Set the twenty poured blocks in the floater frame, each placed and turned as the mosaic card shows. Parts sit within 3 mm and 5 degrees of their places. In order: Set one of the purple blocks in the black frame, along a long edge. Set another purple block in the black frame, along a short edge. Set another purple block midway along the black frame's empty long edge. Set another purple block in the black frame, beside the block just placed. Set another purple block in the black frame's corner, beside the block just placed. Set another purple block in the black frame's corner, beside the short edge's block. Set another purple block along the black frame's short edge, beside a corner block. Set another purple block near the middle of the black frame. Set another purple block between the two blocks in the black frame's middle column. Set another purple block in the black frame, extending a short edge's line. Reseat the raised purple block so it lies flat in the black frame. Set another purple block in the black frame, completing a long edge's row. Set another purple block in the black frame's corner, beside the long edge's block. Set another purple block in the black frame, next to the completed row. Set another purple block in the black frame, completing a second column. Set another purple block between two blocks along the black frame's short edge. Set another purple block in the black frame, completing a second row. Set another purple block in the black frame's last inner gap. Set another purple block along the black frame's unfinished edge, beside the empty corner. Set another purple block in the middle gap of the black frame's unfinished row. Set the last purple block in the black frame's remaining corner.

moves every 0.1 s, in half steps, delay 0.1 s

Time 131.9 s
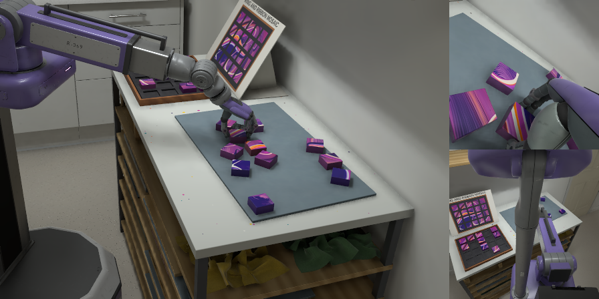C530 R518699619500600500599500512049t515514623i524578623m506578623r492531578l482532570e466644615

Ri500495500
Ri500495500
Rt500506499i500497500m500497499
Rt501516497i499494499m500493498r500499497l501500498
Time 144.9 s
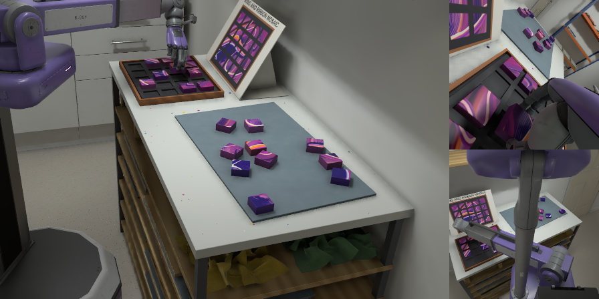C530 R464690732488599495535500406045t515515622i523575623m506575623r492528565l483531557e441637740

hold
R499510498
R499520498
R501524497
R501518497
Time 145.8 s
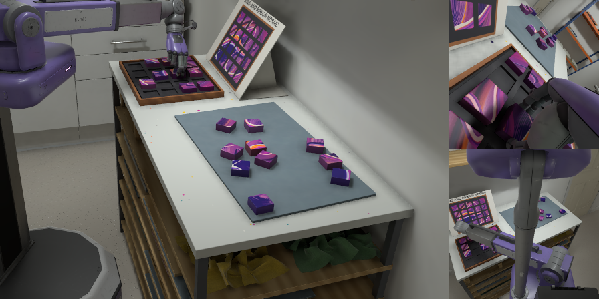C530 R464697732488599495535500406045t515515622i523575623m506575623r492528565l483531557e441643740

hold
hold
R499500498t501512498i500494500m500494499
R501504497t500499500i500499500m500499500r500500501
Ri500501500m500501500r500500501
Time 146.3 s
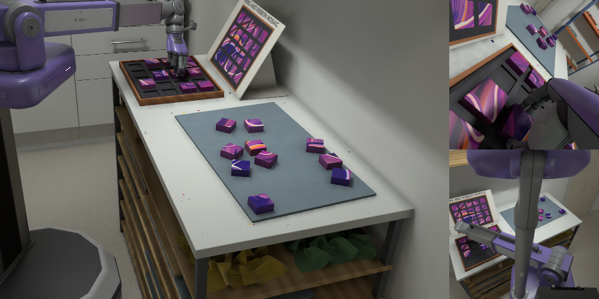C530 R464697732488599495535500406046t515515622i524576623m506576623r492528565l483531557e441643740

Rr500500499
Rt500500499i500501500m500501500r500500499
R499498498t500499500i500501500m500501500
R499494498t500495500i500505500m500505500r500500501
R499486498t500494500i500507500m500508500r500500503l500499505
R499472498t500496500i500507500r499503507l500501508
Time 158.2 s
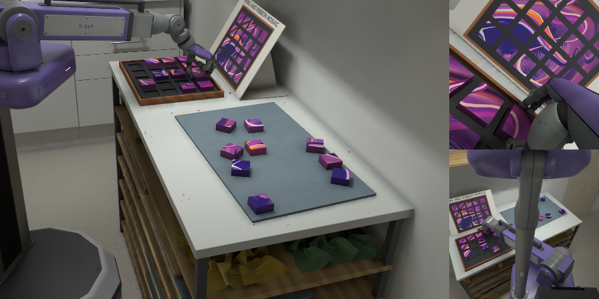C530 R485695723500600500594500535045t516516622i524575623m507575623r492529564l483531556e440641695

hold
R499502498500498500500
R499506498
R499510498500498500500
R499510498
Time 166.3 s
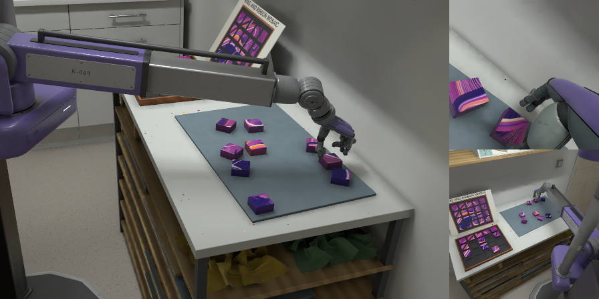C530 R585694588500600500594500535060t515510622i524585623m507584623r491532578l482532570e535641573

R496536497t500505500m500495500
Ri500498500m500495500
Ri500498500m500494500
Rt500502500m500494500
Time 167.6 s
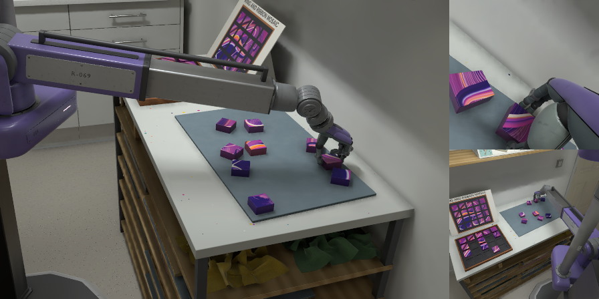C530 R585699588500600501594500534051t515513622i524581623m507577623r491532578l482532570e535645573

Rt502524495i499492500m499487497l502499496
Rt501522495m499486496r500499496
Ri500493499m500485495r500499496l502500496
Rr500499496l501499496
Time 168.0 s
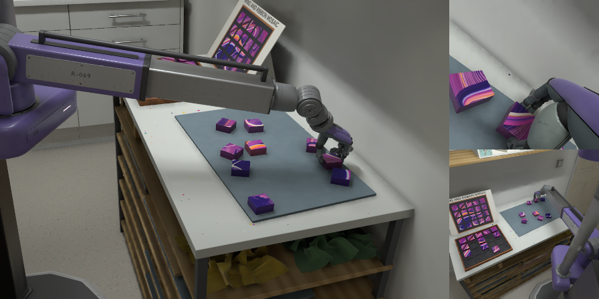C530 R585699588500600501594500534045t516517622i523578623m506577623r492531574l483531566e534645573

Rm500485496r500499496l501499496
R497496499t500521495r500499496l501499496
R500486500r500499496l501500497
R500472500498500501500
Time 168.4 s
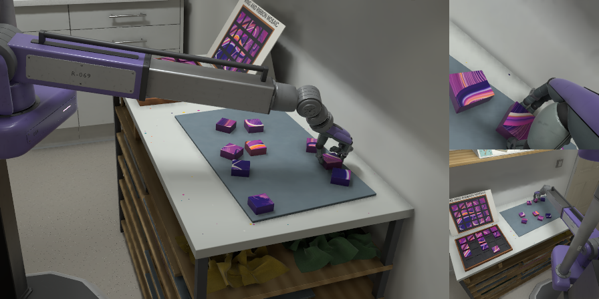C530 R585698588500600501594500534045t515517622i524578623m506576623r492529570l484530560e535645573

R497452499r500499496l500500498
R497438499
R497450499r500500496l500501498
hold
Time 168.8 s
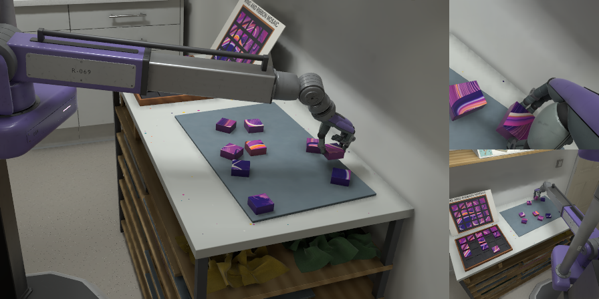C530 R585689588500600500594500534045t515517622i524578623m506577623r492529566l483530558e535636573

R499494498
Rr500500497
hold
R491494505
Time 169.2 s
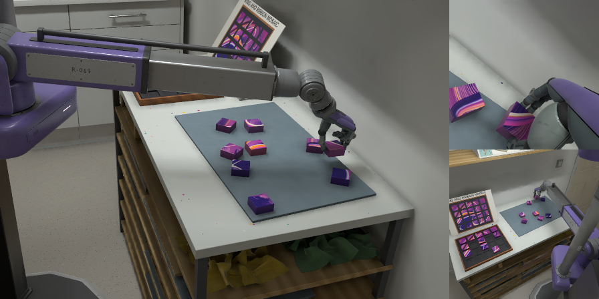C530 R585689588500600500594501534045t515517622i524578623m506577623r492529564l483531557e535636573

R479488516
R460484536
R437484560
R419486577500498500500
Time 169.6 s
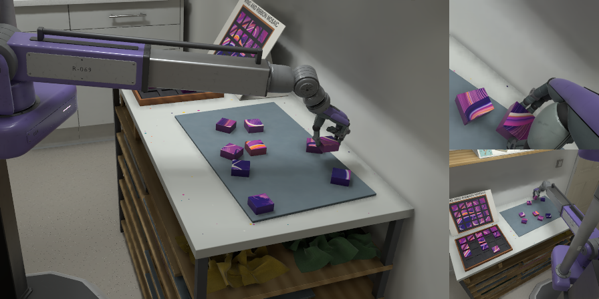C530 R578686595500600500594500534045t515517622i524578623m506577623r492529564l483531557e528634579

R407490584
R402494587
R398496589
R400498588
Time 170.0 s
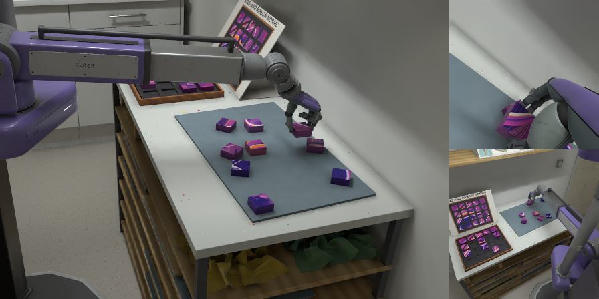C530 R558685612500600499594500535045t515517622i524578623m506577623r492529564l483531557e509633594

R399498586
R398498584501498502500
R395496583
R396496581
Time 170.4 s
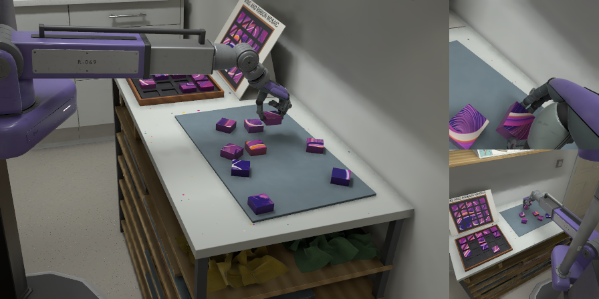C530 R538685630500600500593500535045t515517622i524578623m506577623r492529564l483531557e490633608

R393496580500498500500
R394498577
R393498575
R394498573
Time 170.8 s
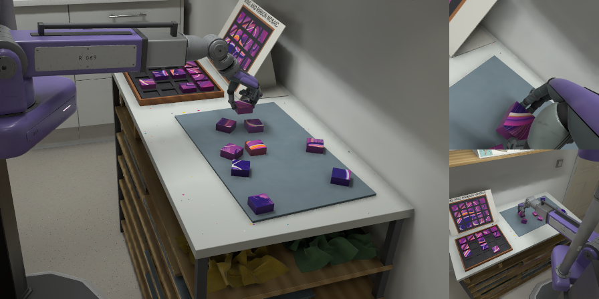C530 R517685646500600499593500536045t515517622i524578623m506577623r492529564l483531557e470633620

R394498573503498501500
R395498570
R392498569
R392498569
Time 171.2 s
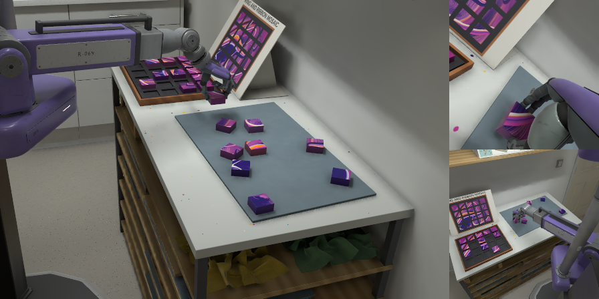C530 R495685660501600500593499537045t515517622i524578623m506577623r492529564l483531557e450633630

R391498567
R394500564501498502500t499521495i499494500
R394500564
R394500561
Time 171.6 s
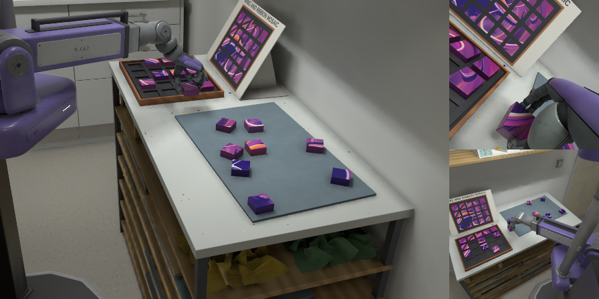C530 R473685674501600500593499537045t514517622i523578623m506577623r492529564l483531557e432633640

R395502558
R402506554499498503500
R414510548
R428514540
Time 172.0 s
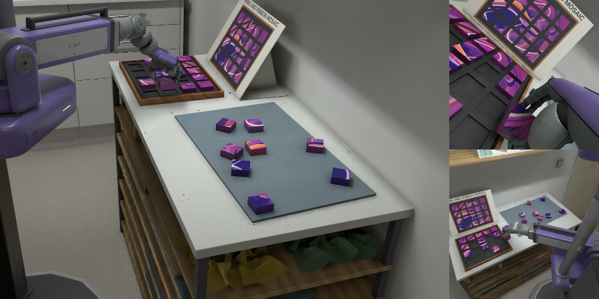C530 R453687685501600500593500538045t514517622i523578623m506577623r492529564l483531557e416634649

R443516529
R462516519
R478514510
R489512504
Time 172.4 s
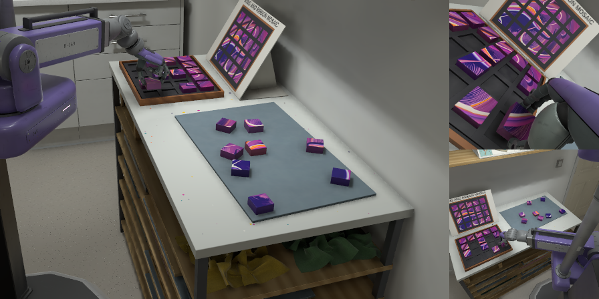C530 R444690690500600500593500538045t514517622i523578623m506577623r492529564l483531557e409636653

hold
Rt502521495
hold
hold
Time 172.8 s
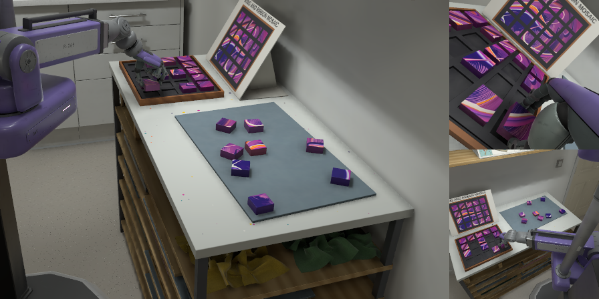C530 R443691690500600500592500538045t514517622i523578623m506577623r492529564l483531557e409637653

hold
hold
R503500498
hold
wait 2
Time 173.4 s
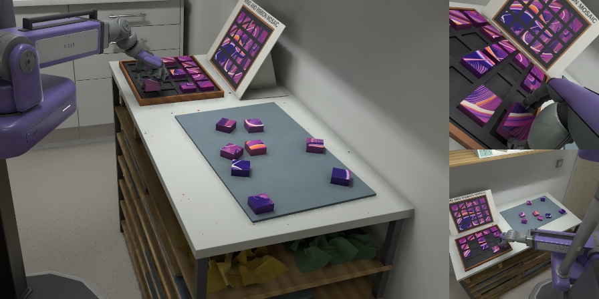C530 R444691690500600500592500538045t514517622i523578623m506577623r492529564l483531557e409637653

R500508500
R501520502502502499500
R503524501
R502520499
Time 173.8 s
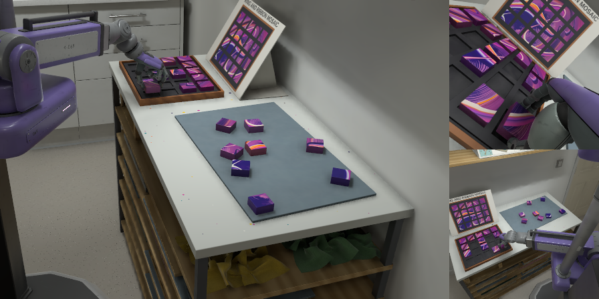C530 R444695691500600500593500537045t514517622i523578623m506577623r492529564l483531557e409640654

R501516497
R499512498
R499506498
hold
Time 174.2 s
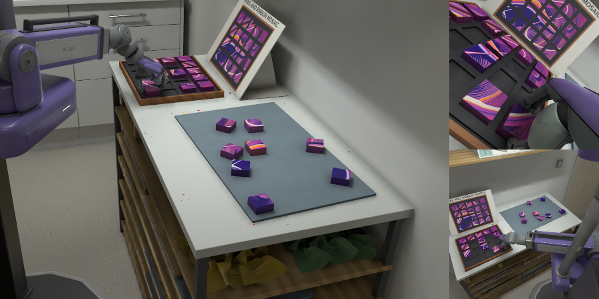C530 R444697691500600500593500537045t515517622i523578623m506577623r492529564l483531557e409642654

hold
hold
R501502497t501511498i499497500m500492498r500500499
R501506497t499500500i500499500m500501500r500500501
Rt500499500i500501500r499500500
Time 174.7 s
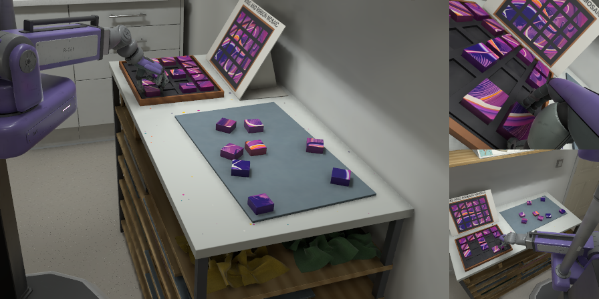C530 R444698691500600500593500537046t515516622i523578623m506577623r492529564l483531557e409643654

Rm500501500r500500499
Rt500499500i500501500m500501500r500500499
R499498498i500502500m500501500
R499494498t500495500i500505500m500505500r500500501l500500501
R499486498t500493500i500506500m500507500r500500503l500500502
R501472497t500496500i500504500m500505500r499501509l500500509
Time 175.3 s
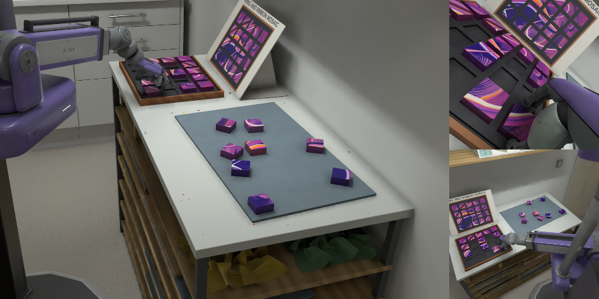C530 R444698691500600500593500537054t515513622i523582623m506581623r492529565l483531557e409642654

R503462496l500500506
R513462490500498500500l500501509
R529468482500494500500r500501503
R554476465500490500500r500501503l500501506
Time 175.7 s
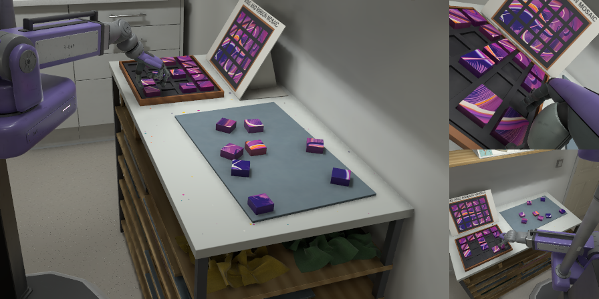C530 R446691690500600500592500538060t515510622i523585623m506585623r492530574l483531566e411637652

R577480450500486500500r500501503l500501502
R595486436500484500500l500501502
R602490427500482500500l500501502
R601494419502482499500
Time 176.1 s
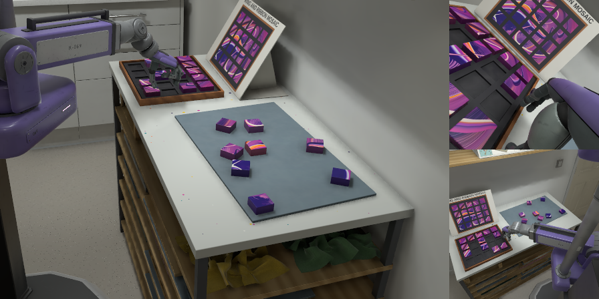C530 R462688679499600500588500548060t515510622i523585623m506585623r492531578l482532569e427634640

R602496411501482497500
R600498403499482498500
R597500398499480498500
R588500391499480498500
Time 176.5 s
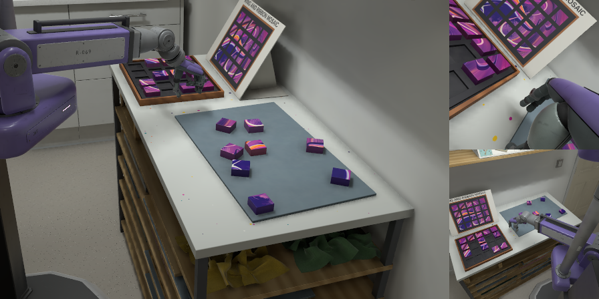C530 R482687662499600500581500559060t515510622i523585623m506585623r492531578l482532570e445634623

R580498385499482498500
R573498380499482498500
R568498375499482498500
R558500374499482498500
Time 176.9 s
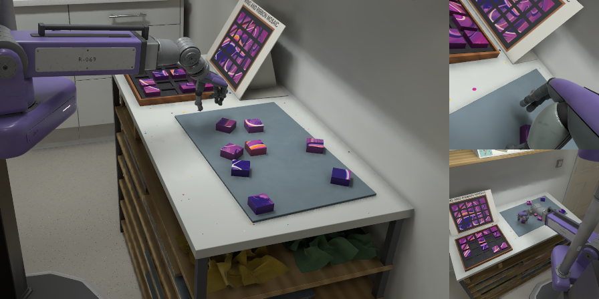C530 R499687639500600501572500569060t515510622i523585623m506585623r492531578l482532570e460634603

R550500376499482498500
R540502382498482501500
R533504386498482501500
R525510397497484499500
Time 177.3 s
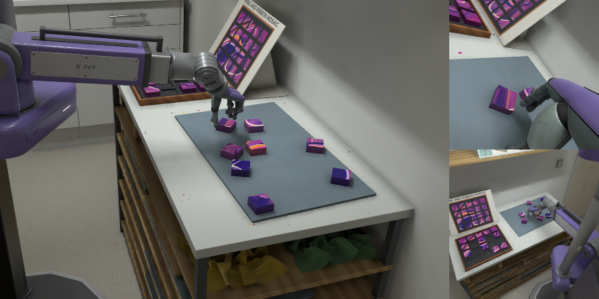C530 R509688614500600501563499578060t515510622i523585623m506585623r492531578l482532570e471635582

R519514411499486498500
R514516435498488501500
R509516451498492501500
R506516469
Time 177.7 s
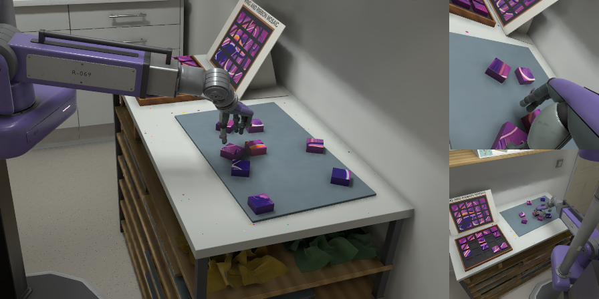C530 R513691598500600501555499584060t515510622i523585623m506585623r492531578l482532570e476638570

R500514484500498500500
R499508494
hold
hold
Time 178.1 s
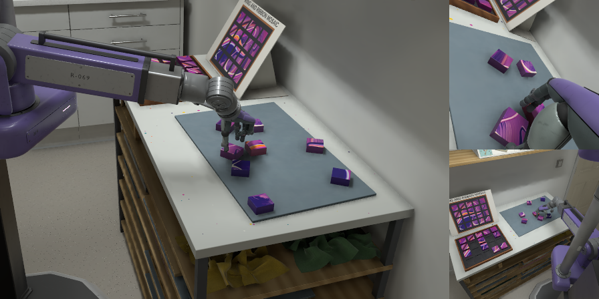C530 R514694595500600501554500584060t515510622i523585623m506585623r492531578l482532570e477640568

hold
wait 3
R496498497
hold
hold
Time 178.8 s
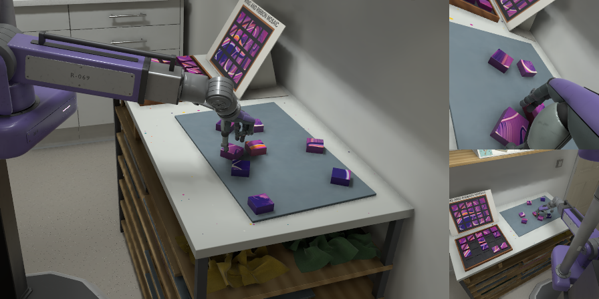C530 R514694595500600500554500584060t515510622i523585623m506585623r492531578l482532570e477640568

hold
R498518501t500502500i500501500m500498500
R498536501t500505500i500497500m500495500
R497530499m500495500
Ri500498500m500495500
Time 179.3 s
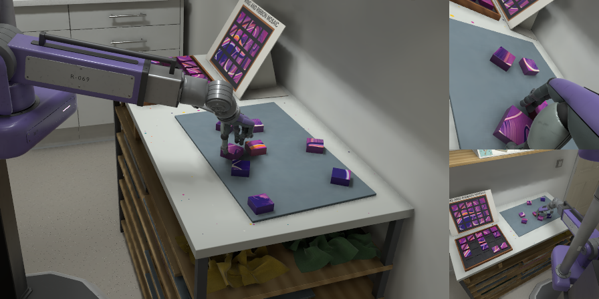C530 R513698595500600500554500584055t515513622i523584623m506582623r492531578l482532570e477644568

R499500498t500502500i501498500m500494500
R499498498m500494500
Rt500497500m500494500
Ri500499500m500500499
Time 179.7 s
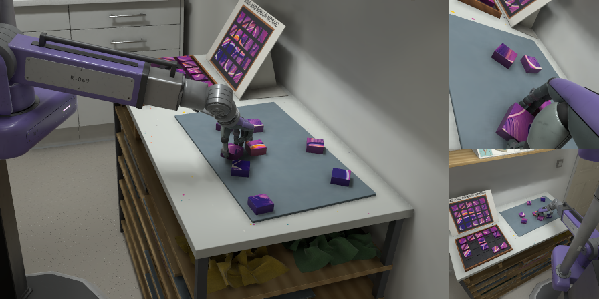C530 R514699595500600500554500584051t515513622i524581623m506576624r492531578l482532570e477644568

Ri500498500
hold
hold
Ri500499500
hold
Ri500499500
Ri500498500
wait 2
Ri500496500
